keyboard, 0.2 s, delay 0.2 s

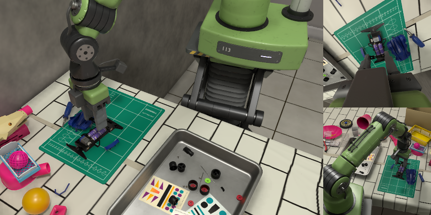R -165 560 547, 1 100 0, -71 0 70, 42. Camera 630, 1 69 73, 100 -1 0

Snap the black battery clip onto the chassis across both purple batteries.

> f7 x10
